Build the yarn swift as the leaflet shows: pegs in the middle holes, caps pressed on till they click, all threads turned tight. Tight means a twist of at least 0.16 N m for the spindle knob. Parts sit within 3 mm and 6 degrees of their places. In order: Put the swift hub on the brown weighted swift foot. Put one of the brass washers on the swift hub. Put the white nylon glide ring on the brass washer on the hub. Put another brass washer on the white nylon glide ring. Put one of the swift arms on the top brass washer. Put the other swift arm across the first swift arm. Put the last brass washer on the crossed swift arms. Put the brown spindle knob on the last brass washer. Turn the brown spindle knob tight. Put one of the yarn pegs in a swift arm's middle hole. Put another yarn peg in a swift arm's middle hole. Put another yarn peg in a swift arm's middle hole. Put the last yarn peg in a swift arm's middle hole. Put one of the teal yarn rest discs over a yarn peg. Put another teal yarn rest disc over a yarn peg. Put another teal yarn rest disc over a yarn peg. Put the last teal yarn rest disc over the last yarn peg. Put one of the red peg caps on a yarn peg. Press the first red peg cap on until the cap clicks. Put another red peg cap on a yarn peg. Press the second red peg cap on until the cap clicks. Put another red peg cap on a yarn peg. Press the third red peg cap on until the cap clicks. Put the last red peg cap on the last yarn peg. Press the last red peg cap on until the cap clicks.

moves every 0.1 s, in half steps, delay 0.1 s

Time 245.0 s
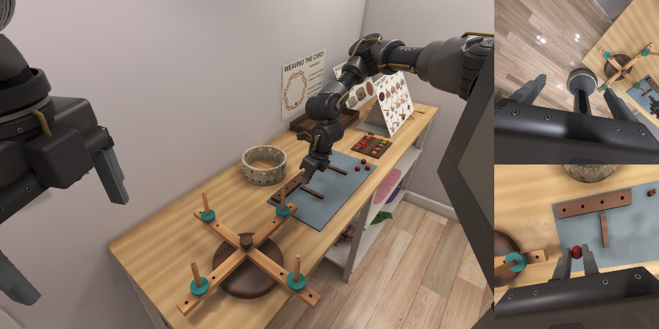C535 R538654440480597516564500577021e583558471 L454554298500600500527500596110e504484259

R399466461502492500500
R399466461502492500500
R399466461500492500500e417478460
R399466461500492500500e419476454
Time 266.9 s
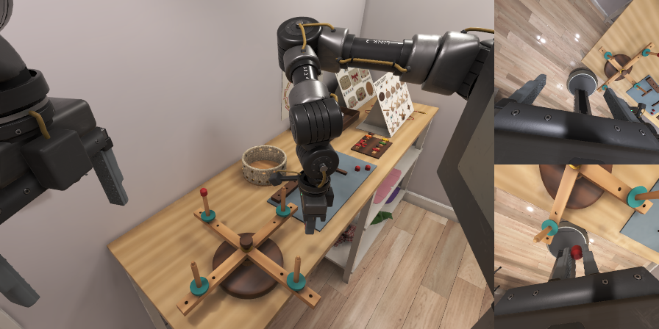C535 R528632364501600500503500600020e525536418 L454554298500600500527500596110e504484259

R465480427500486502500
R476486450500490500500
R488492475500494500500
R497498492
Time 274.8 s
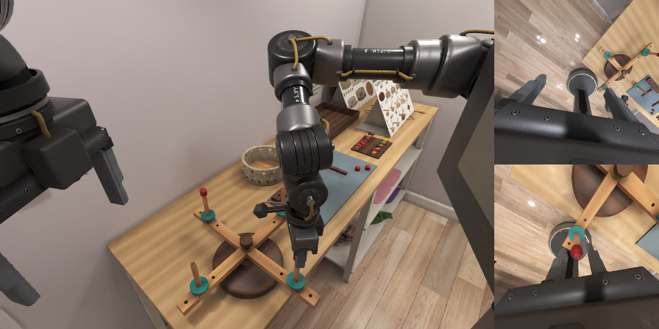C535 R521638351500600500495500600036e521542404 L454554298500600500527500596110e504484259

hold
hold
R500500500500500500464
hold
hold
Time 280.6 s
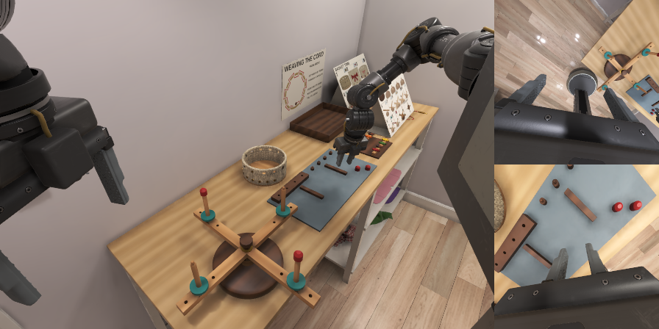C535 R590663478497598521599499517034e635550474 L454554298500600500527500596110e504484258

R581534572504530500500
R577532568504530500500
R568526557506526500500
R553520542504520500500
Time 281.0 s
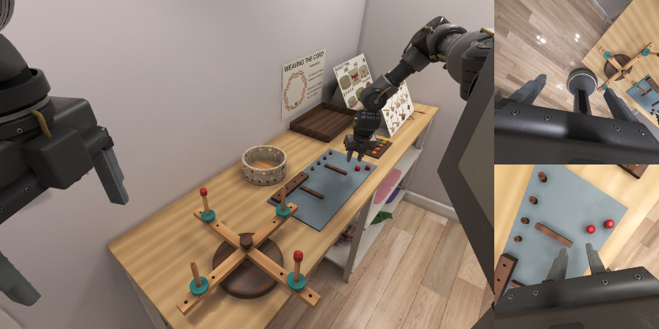C535 R606670492502597524600499495034e639549473 L454554298500600500527500596110e504484258

R532512524502512500500
R515504511
R504500502
hold
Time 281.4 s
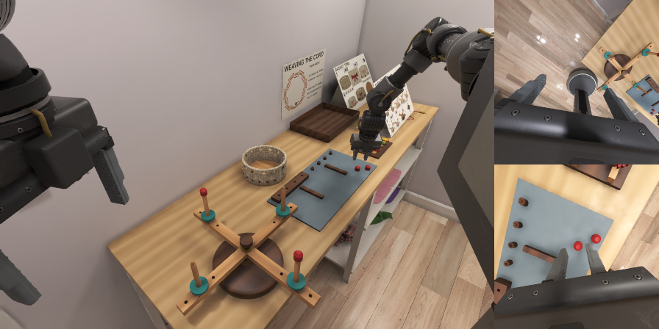C535 R612672497503597525599500488034e639549473 L454554298500600500527500596110e504484258

hold
R498520500
R500542500
R500556500
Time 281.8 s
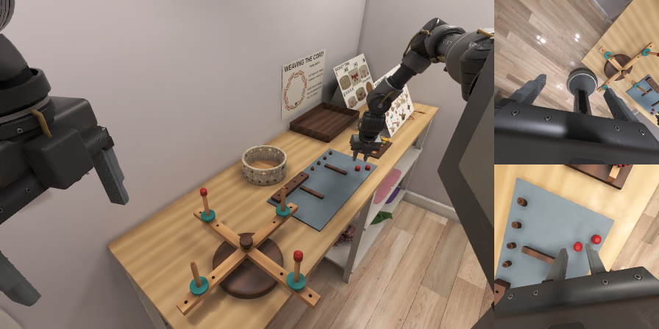C535 R612676497503597525599500488034e635552474 L455554298500600500527500596110e504484258

R500556500e460538503
R500544498
R504528498
R498510500
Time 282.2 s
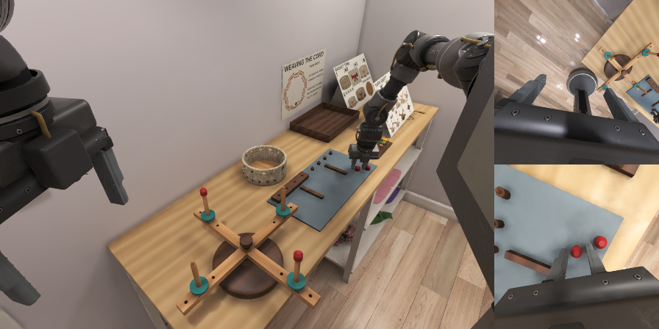C535 R612686497503597525599500488034e628558474 L454554298500600500527500596110e504484259

hold
hold
hold
hold
R500500500500500500465
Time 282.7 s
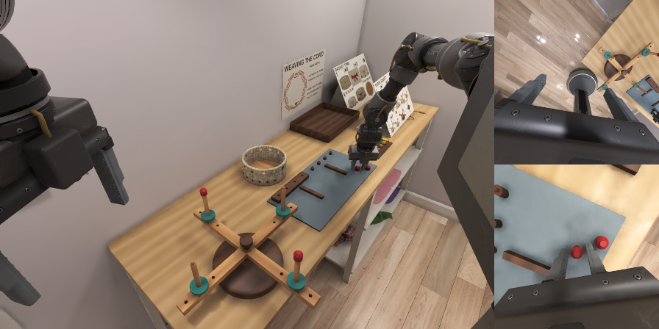C535 R612686497503597525599500488034e628558474 L454554298500600500527500596110e504484259

hold
hold
hold
hold
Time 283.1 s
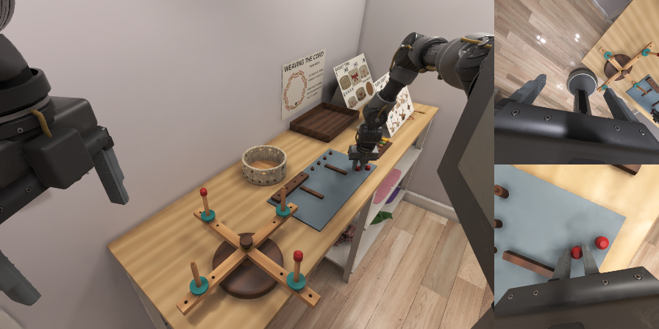C535 R612686497503597525599500488021e628558474 L454554298500600500527500596110e504484259

hold
R496478496
R487460485500496500500
R465456459500486500500
R441464434500476500500
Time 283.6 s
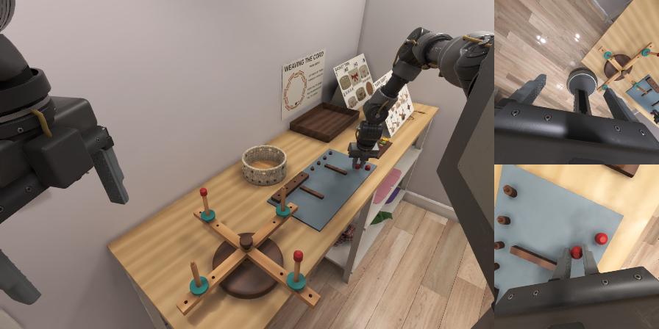C535 R609680493502597525600500492021e632554474 L454554298500600500527500596110e504484259

R426468418500472500500
R422470414500470500500
R418470414500470500500
R422470414500470500500
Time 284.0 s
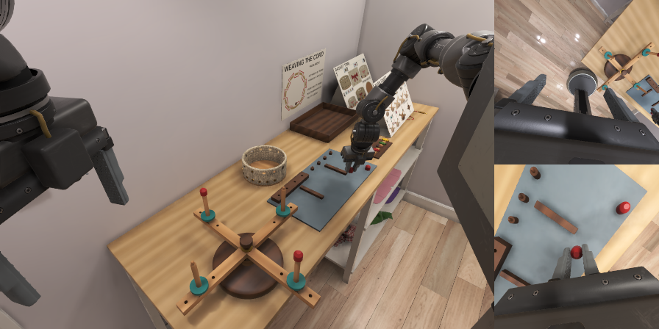C535 R593673476497597526599500513021e630554475 L454554298500600500527500596110e504484259

R424470414500470500500
R422470414500470500500
R420470414498470500500
R422470414498470500500
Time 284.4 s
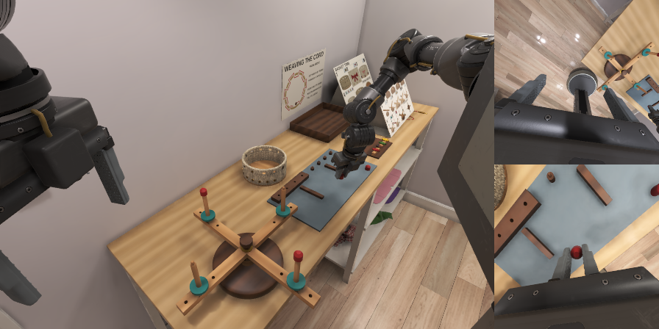C535 R577667458491597524594500534021e619558475 L455554298500600500527500596110e504484259

R422470414500470500500e400524495
R420470414500470500500e383522488
R420470414500472498500
R422470414500472498500
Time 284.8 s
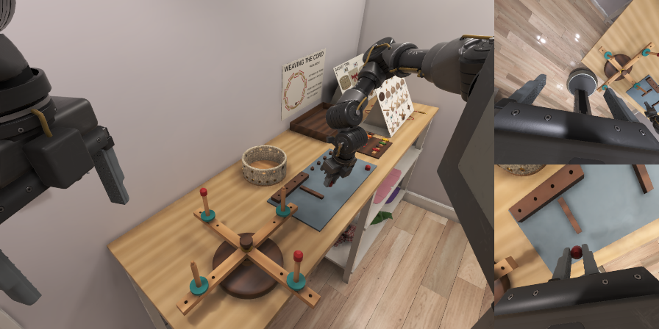C535 R561661441486597521585500553021e597563473 L454554298500600500527500596110e504484259

R418470412500470500500e358500462
R418470414500470500500e351476451
R418470416500472500500e354464439
R420470416500472498500e365458432
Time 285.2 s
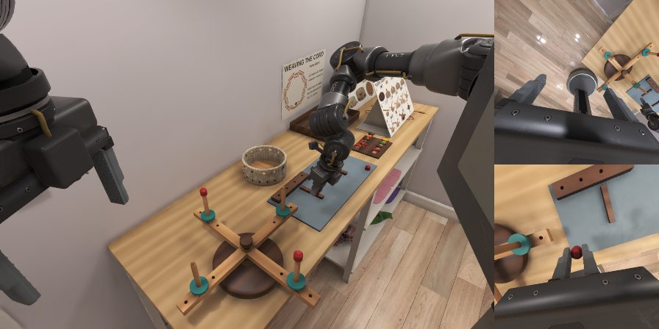C535 R544654423482597518572500570021e568560464 L454554298500600500527500596110e504484259

R420470416500472498500e381458427
R418470416500472500500e399464429
R418470418500472500500e417472430
R418470420500472500500e431476435
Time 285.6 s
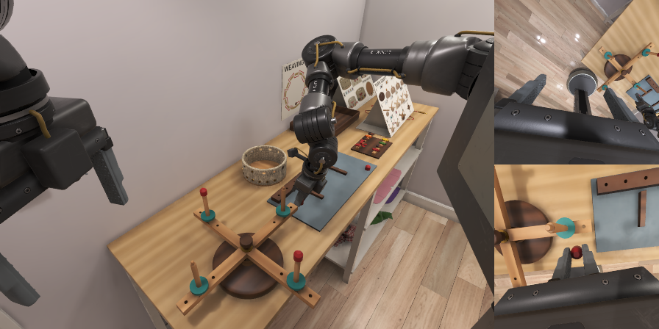C535 R528648406479597515557499582021e546553449 L454554298500600500527500596110e504484259

R416470418500472500500e436476437
R414470418498472502500e448480436
R414472420498472502500e454480439
R413472424500472500500
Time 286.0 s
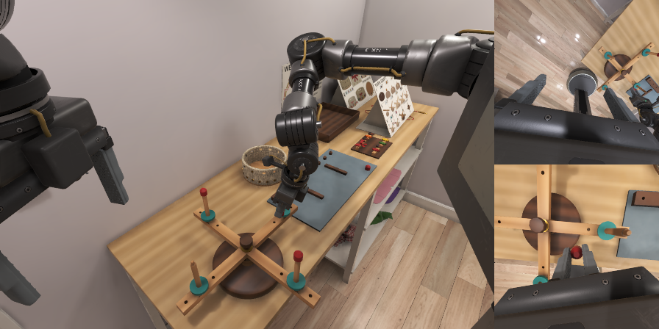C535 R510643389477597510539500592021e534548435 L454554298500600500527500596110e504484259

R413470424500474500500
R411470423500474500500
R409472425500474502500
R411474427500476502500
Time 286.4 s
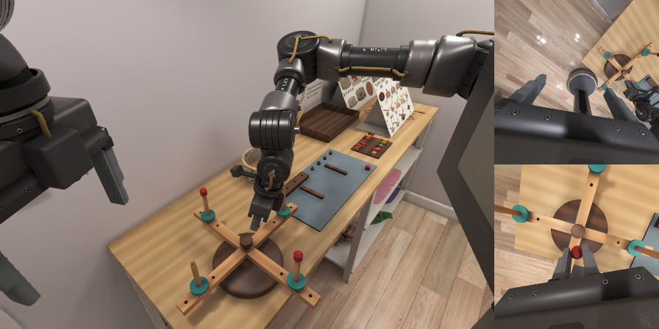C535 R492637373476597506521499598021e526544421 L454554298500600500527500596110e504484259

R409474427498476502500
R407472429500476502500
R409474433500476502500
R414476440500480502500
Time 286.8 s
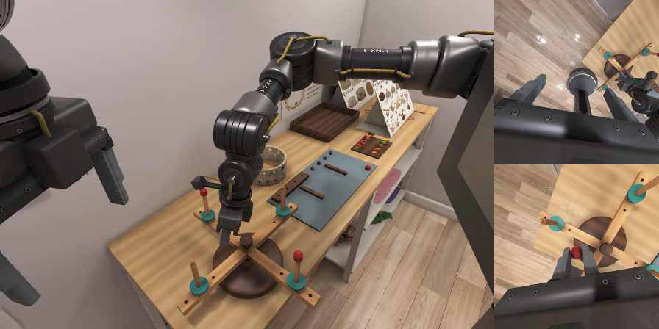C535 R473631359475597501504500600021e521542405 L454554298500600500527500596110e504484259

R429480453500484502500
R448486466500488502500
R475494486
hold
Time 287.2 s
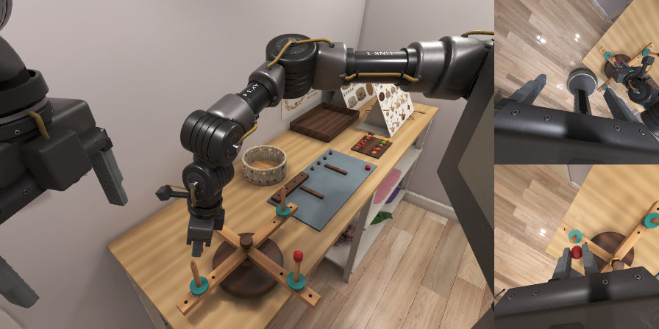C535 R462629351475597499495500600021e519541394 L454554298500600500527500596110e504484259

R500500502
hold
hold
hold
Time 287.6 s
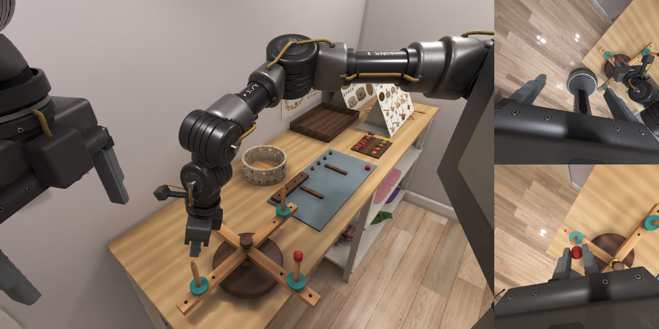C535 R462629351474597499495500600021e519541394 L454554298500600500527500596110e504484259

R494508496
R487518491
R485522491
R484518493
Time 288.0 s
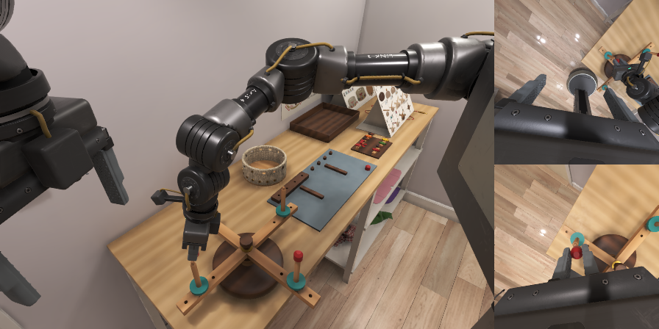C535 R460631350474597499495500600021e518544391 L454554298500600500527500596110e504484259

R492516495
R498516498
R500512500
R500510500
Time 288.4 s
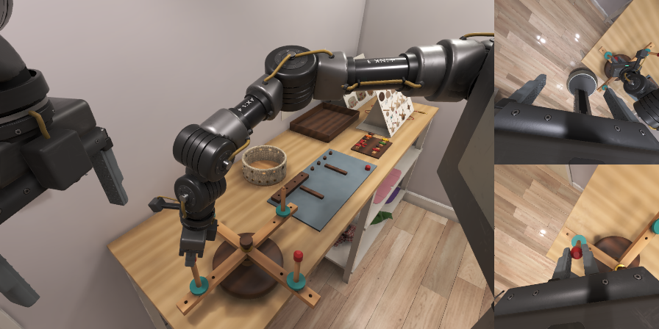C535 R459635349474597499495500600021e518546389 L454554298500600500527500596110e504484259

R500510500
R500512500
R500512500
R502512500
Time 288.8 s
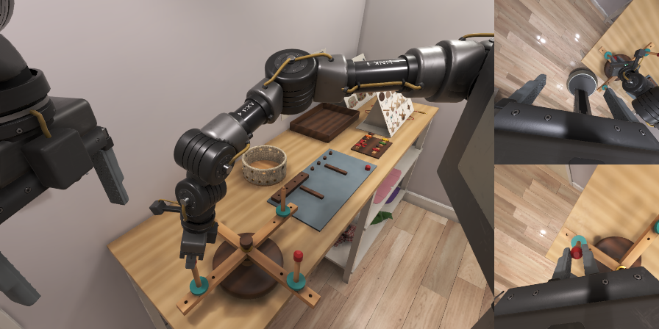C535 R459637349474597499495500600021e518548389 L454554298500600500527500596110e504484259

hold
hold
hold
R500500500500500500513
hold
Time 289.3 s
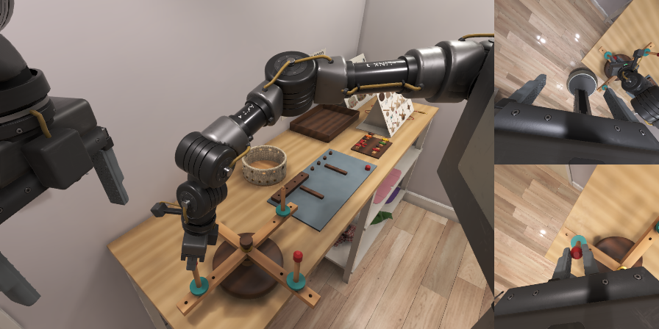C535 R459638349474597499495500600021e518548389 L454554298500600500527500596110e504484259

hold
hold
R498492500
R494478500
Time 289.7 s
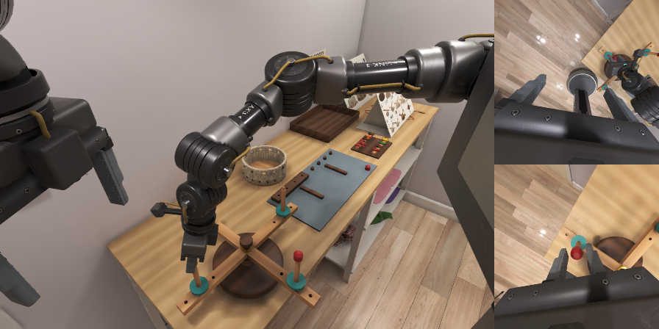C535 R459638349474597499495500600034e518548389 L454554298500600500527500596110e504484259

R492466499
R492466499
R494474500
hold
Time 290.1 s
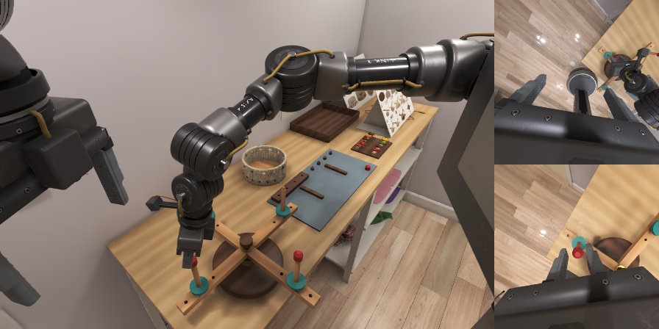C535 R457632349474597499495500600034e518544388 L454554298500600500527500596110e504484259

hold
R500500500
hold
R500500500500500500466
hold
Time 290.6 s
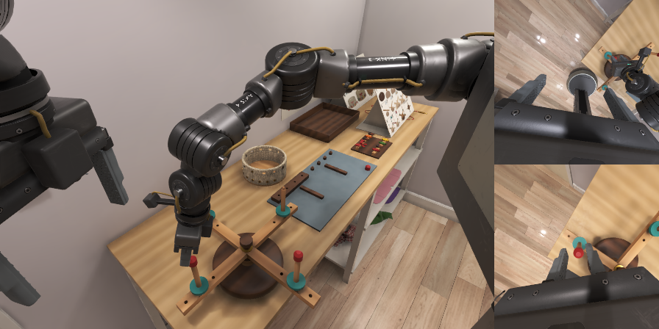C535 R457631349474597499495500600034e518544388 L454554298500600500527500596110e504484259

hold
hold
hold
hold
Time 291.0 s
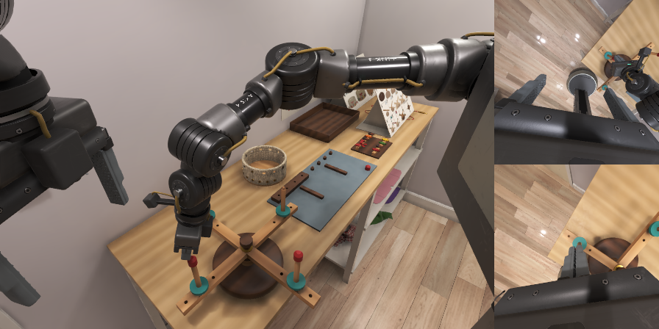C535 R457631349474597499495500600000e518544388 L454554298500600500527500596110e504484259

R502500500
R502508500
R502516500
R500522500
R500522500
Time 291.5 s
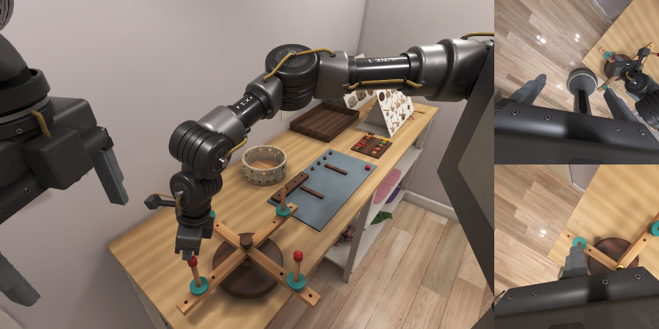C535 R457633349474597499495500600000e518546388 L454554298500600500527500596110e504484259

R500522500
R502522500
R502524502
R502526504
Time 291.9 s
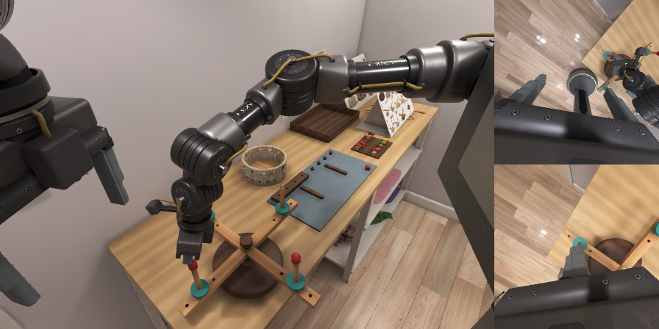C535 R457636348474596499495500600000e518548387 L455554298500600500527500596110e504484259

R500526504
R500528504
hold
R502524506
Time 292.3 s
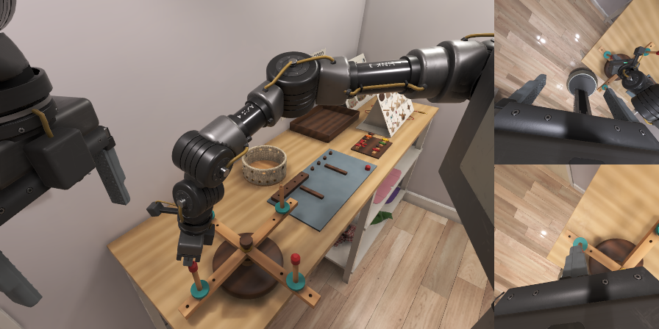C535 R457637348473596498495500600000e518549387 L455554297500600500527500596110e504484259

R504514506
R502502506
R500492506
R500482504
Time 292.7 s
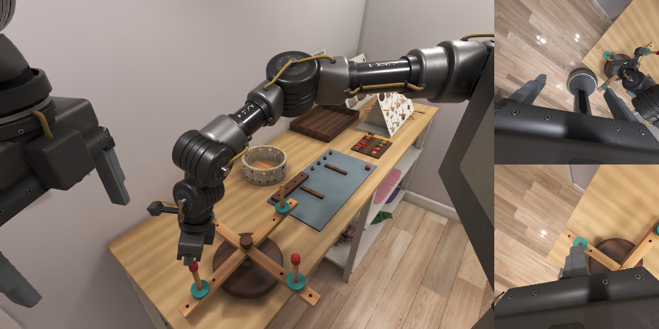C535 R457636349474596499495500600000e518547388 L455554298500600500527500596110e504484259

R502476502
R502474500
R502482500
hold
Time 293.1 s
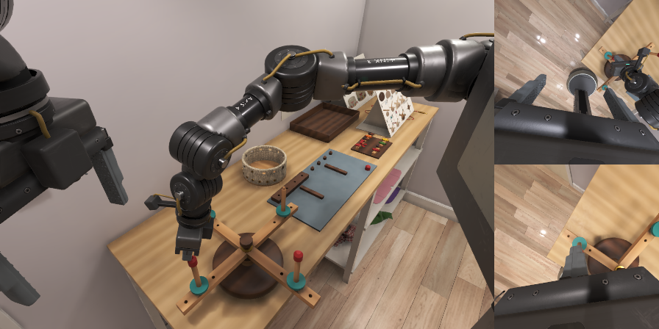C535 R457632349474597499495500600000e518544388 L454554298500600500527500596110e504484259

R500500500
hold
hold
R500500500500500500536
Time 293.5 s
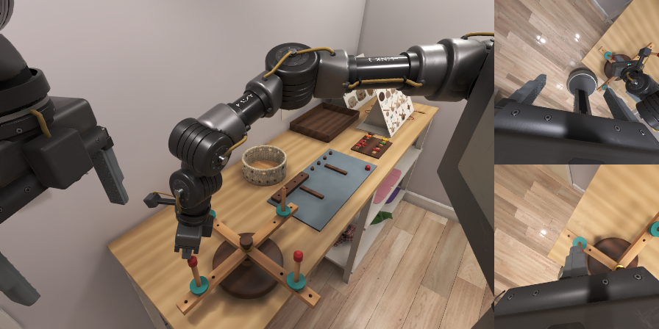C535 R457631349474597499495500600000e518544388 L454554298500600500527500596110e504484259

hold
hold
hold
hold
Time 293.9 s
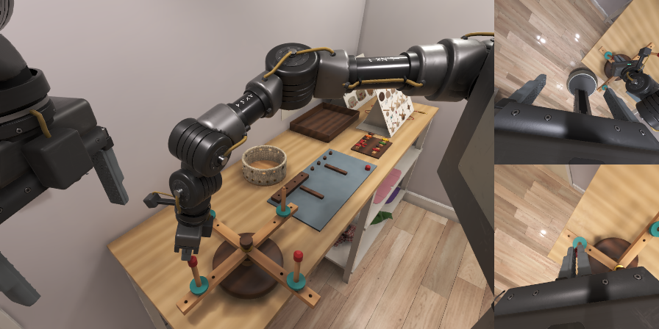C535 R457631349474597499495500600020e518544388 L454554298500600500527500596110e504484259

hold
R502500500
hold
R504508500
R506526500
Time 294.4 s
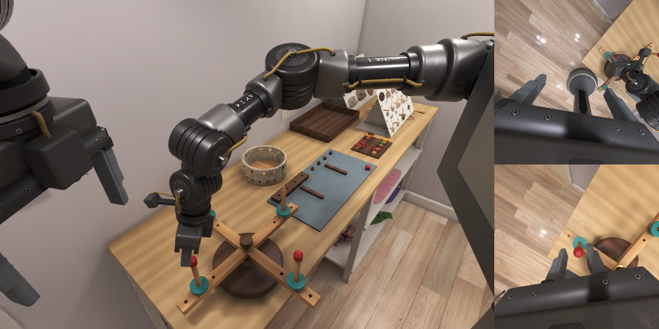C535 R457632349474597499495500600036e518545388 L454554298500600500527500596110e504484259

R508536501
R506530500
R504518500
hold
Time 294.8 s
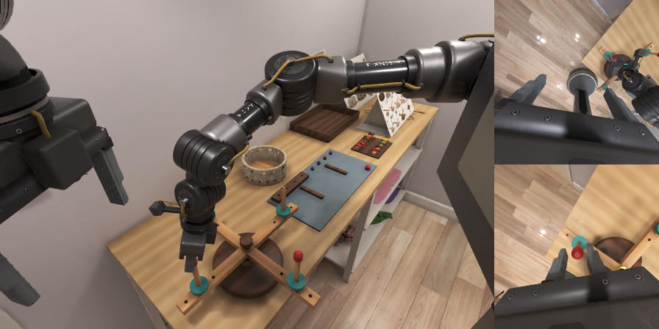C535 R459638349474597499495500600036e518549389 L454554298500600500527500596110e504484259

R502502500
hold
R500500500
R500500500500500500464
hold
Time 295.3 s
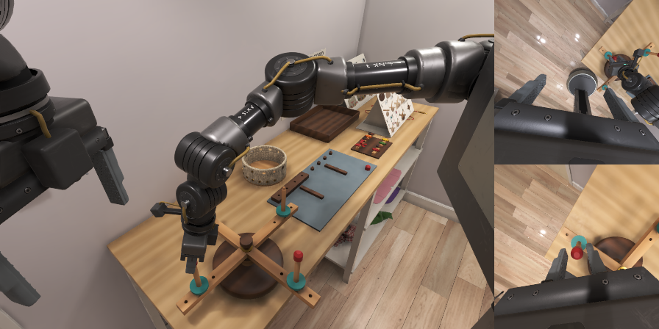C535 R459638349474597499495500600036e518549389 L454554298500600500527500596110e504484259

hold
hold
R500498500
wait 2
R500496500
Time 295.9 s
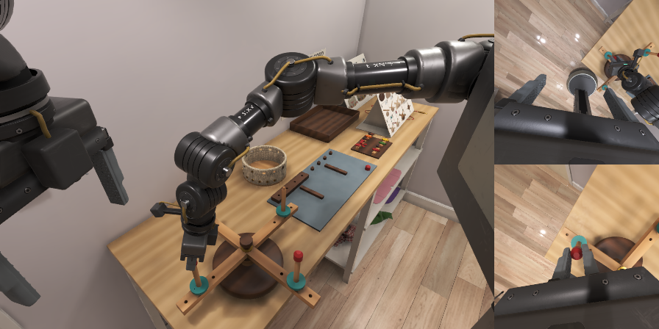C535 R459638349474597499495500600021e518549389 L454554298500600500527500596110e504484259

R500492500
R500490500
R500492500
hold
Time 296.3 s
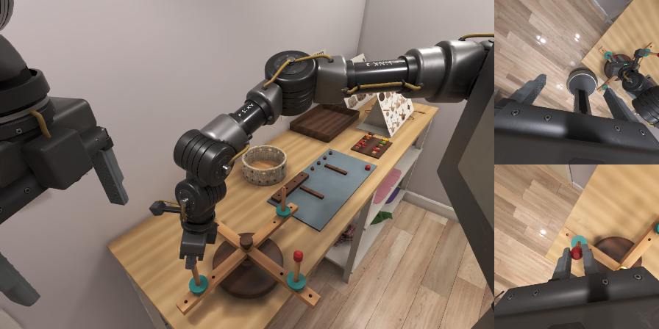C535 R459636349474597499495500600021e518548389 L454554298500600500527500596110e504484259

R502498500
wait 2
R500500500
R500502500
R500506500
R500508500
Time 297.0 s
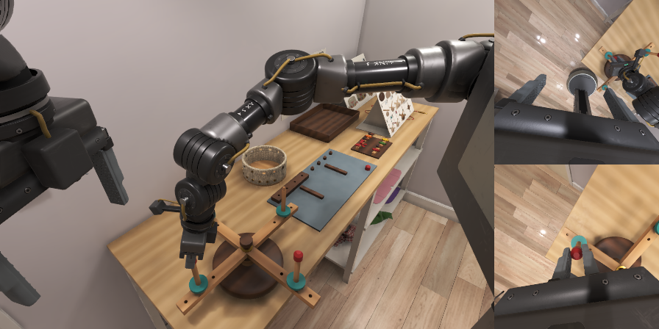C535 R459637349474597499495500600021e518548389 L454554298500600500527500596110e504484259

R500510500
R500508500
hold
hold
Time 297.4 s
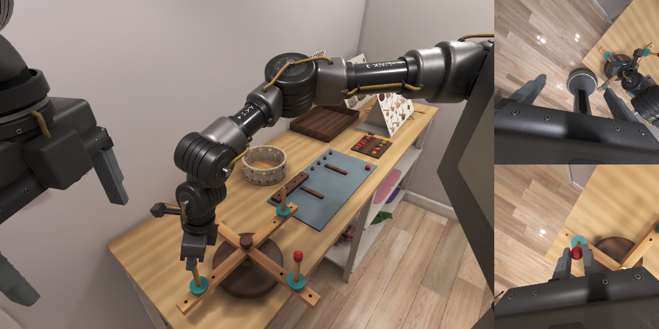C535 R459638349474597499495500600021e518549389 L454554298500600500527500596110e504484259

hold
R502500500500500500514
hold
R500500500
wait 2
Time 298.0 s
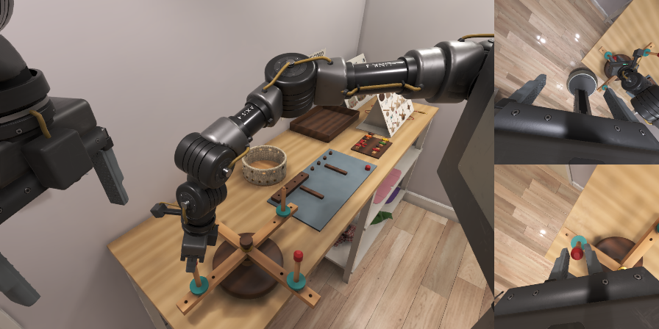C535 R459638349474597499495500600035e518549389 L454554298500600500527500596110e504484259

hold
R500486500
R500464500
R512442507
R531432518500504498500
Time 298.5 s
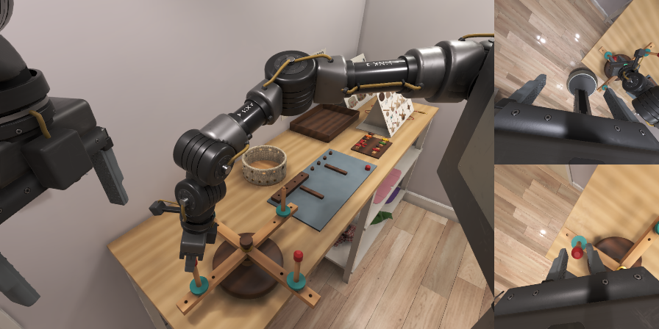C535 R459634349474597499495500600035e518545390 L454554298500600500527500596110e504484259

R556448536500508498500
R581484550500512498500
R594512561500514496500e521500592
R597522567498516494500e526504590
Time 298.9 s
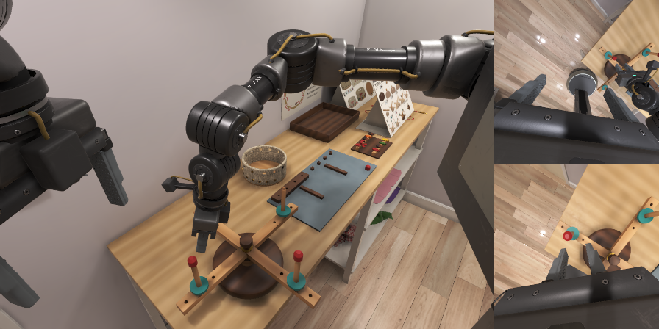C535 R471626357475597501501500600035e521540406 L454554298500600500527500596110e504484259

R595524569498516494500e528502582
R595526567500516496500e529490572
R595526569500516496500e531490568
R593522571498516494500e537502575
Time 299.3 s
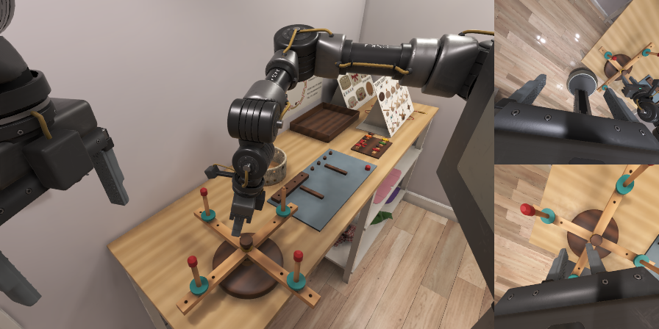C535 R490631371477597503512500599035e527539422 L454554298500600500527500596110e505484259

R595526573498518494500e539518573
R591526575500518494500e541516569
R589526575500518496500
R589526575498518496500
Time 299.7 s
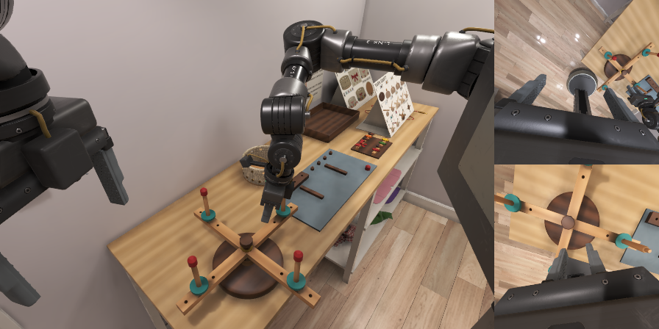C535 R509636386481598505525500597035e536542437 L454554298500600500527500596110e504484258

R589526575498518496500
R587524574498518494500
R587524576498518494500
R587526576498518496500e583516570
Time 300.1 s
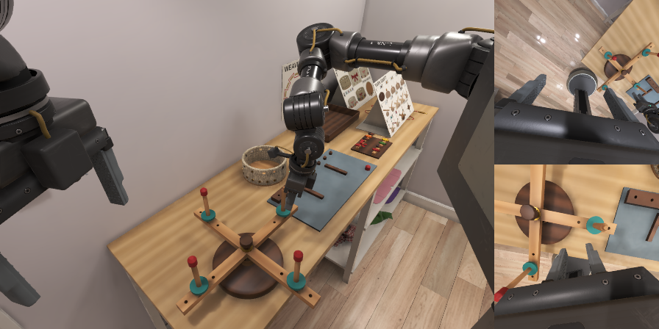C535 R527641401484599506537500593035e550547453 L454554298500600500527500596110e504484258

R585526576500518496500
R585526576500518496500
R583526576498518496500
R585526578498518496500
